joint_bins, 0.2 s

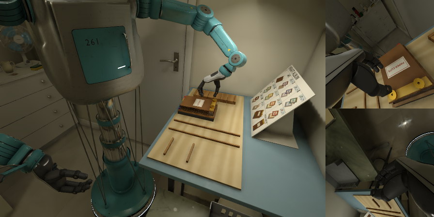R joints 49 66 -111 102 -91 -16 -31, 369 -242 116, 70 72 -2, -4 1 -100, 24, tips 15 27 124, 21 67 125, 5 66 125. L joints 74 63 -109 71 -62 84 34, 316 448 145, 0 0 -100, 82 57 0, 50, tips 16 -14 124, 24 -79 125, 6 -79 125. Torso joints 479. Base. Camera 741 -268 540, -64 57 -52, 67 74 -1

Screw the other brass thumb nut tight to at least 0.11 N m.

128 128 128 128 127 128 129 65 128 128 128 128 128 128 128 128 128 137 156 128 168 119 129 143 134 128 128 128 128 128 128 128 128 128 128 128 128 128
